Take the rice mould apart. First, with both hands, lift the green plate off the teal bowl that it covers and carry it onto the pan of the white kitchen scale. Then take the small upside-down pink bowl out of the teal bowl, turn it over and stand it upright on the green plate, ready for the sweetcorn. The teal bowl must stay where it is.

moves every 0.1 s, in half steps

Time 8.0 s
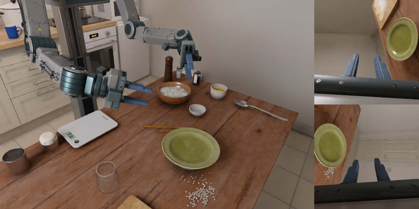C534 R498586386595529512529404504034e390572451 L534585430503529404499596529034e472576550

R499550503e506548498 L499552503e504548499
R499562503e507552500 L499562503e504552499
R499564503e507552500 L499566503e504554499
R501562504e507552500 L498560504e504554499
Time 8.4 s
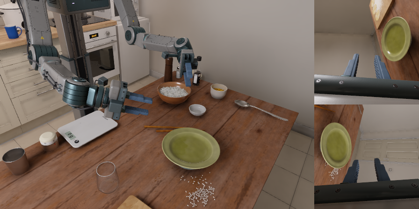C534 R498596386595530512529404504034e390581451 L534595430503529404499596529034e472584551

R501556504e506552498 L499556506e506552498
R501550504e506550498 L499550506e505552497
R498550504e505550497 L499552503e505550497
R498548504e505550497 L499550503e505550497
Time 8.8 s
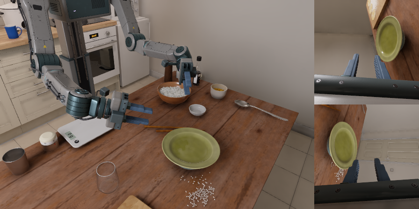C534 R499605386595529512529404504034e390590451 L534604431503529404499596529034e472593551

R499548503e505550497 L499550503e505550497
R499550503e505550497 L499550503e505552497
R499552503e506552498 L499552503e505552497
R499552503e506552498 L499552503e505552497
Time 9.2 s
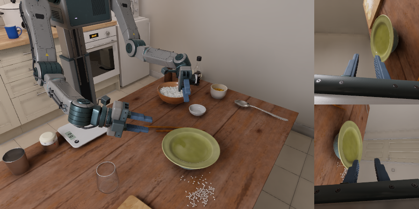C534 R498613386595529512529404504034e390598451 L534613431503529404499596529034e472602551

R499552503e506552498 L499552503e505552497
R499552503e506552498 L499554503e503552498
R499552503e506552498 L499554503e503552498
R499552503e506552498 L499554503e503552498
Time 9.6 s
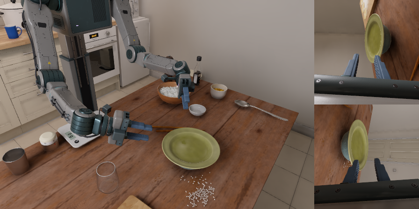C534 R498622386595529512529404504034e390607451 L534622430503529404499596529034e472611551

R499552503e506552498 L499552503e503552498
R499548503e505552497 L499548503e503552498
R498542504e503552498 L499540503e503552498
R498528504e503542498 L498528504e503542498
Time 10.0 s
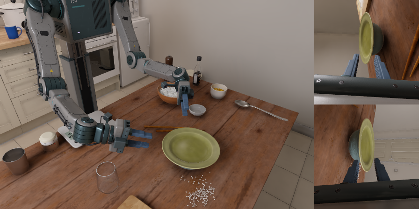C534 R498631386595529512529404504034e390616451 L534630430503529404499596529034e472620551

hold
R499504503 L498504504
hold
hold
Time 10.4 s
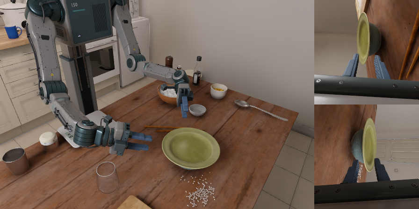C534 R498633386595529512529404504034e390620451 L534632431503529404499596529034e471623550

hold
hold
R507502503 L501502494
R515504504 L501506487
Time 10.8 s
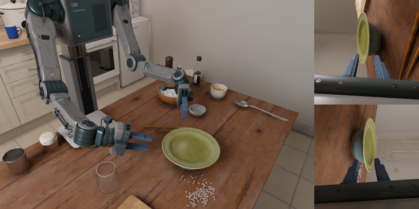C534 R499633386595529512529404504034e390620451 L534633430503529404499596529034e472623550

R528512505 L503512472
R541518504500500500500 L502520457
R554524505 L502524446
R562526506 L503526437
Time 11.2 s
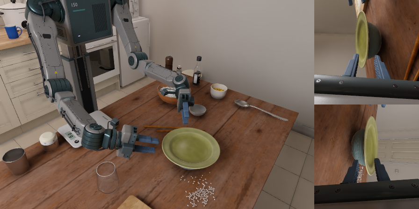C534 R505637386595529512529404504034e396617451 L535636423503529404499596529034e475618547

R559522508 L503522440
R552516508500500500500 L501518448
R540510509 L499510462
R527506508 L498506475
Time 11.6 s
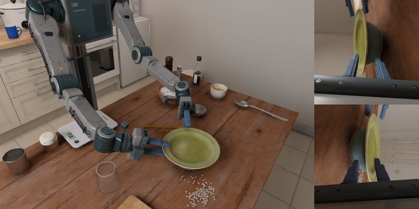C534 R514640387595529513529404504034e404611451 L535640414503529404499596529034e481607540

hold
R506498505
hold
R499496503500500500466 L496494505501500502466
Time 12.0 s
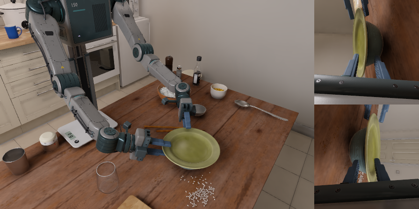C534 R515641387595529513529404504034e407610451 L535640412503529404499596529034e483602538

hold
hold
R498496504 L499496506500500500500
hold
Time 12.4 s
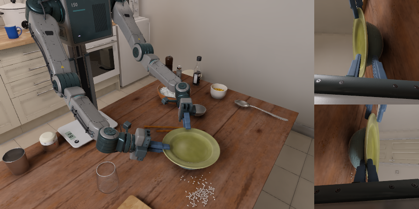C534 R515640387595528513528404504004e407609451 L535640412503530405499596529014e483602538

L499496506
hold
hold
hold
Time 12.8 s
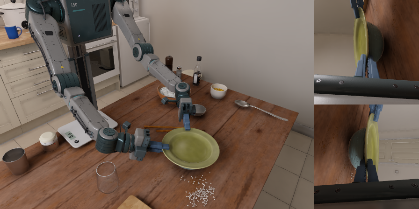C534 R515640387595528513527404503004e407609451 L535640412503528404499596528004e483602538

hold
R499496503 L499494506
R499484503e508478497 L499484506e503480498
R499466503e508460497 L499466506e503462498
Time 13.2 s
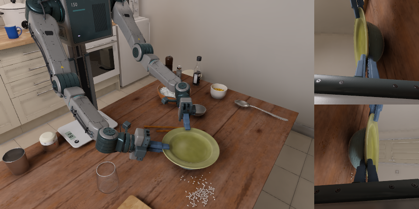C534 R515640387595528513528404502004e406609451 L535639412503529404498596529004e483602538

R499444503e506446498 L499444506e503448498
R499424503e503440498 L497424507e499444498
R496424505e503440498 L496424508e500442500
R496430505e503438498 L496428508e502440499
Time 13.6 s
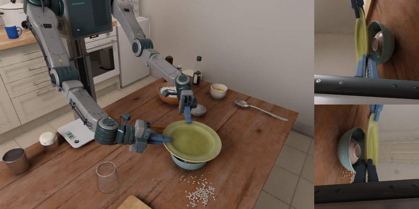C534 R515630387595529513529404502004e406602451 L535629412503529404498596529004e482595538

R498436504e506438498 L497436507e505436497
R499440503e506438498 L499440506e505434497
R499440503e506438498 L499440506e505434497
R499444506e506436498 L497444507e508432497
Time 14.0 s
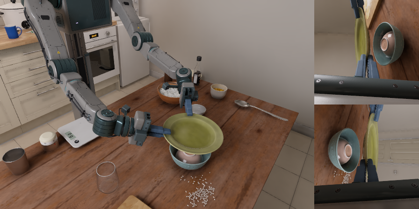C534 R515621387595529513529404502004e406593451 L536620412503529404498596529004e482587538

R499454506e508436497 L497454507e511430495
R498472504496500501500e509454496 L497472507502500496500e511446495
R498484504 Le510466493
hold
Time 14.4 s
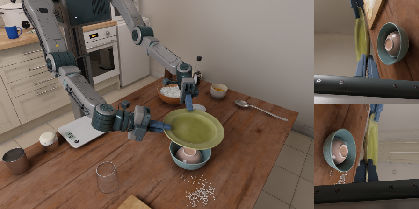C534 R515617387595529513529404503004e407586451 L535617412503529404499596529004e482579538

hold
hold
hold
R493494512496502501500 L493494514502502499500
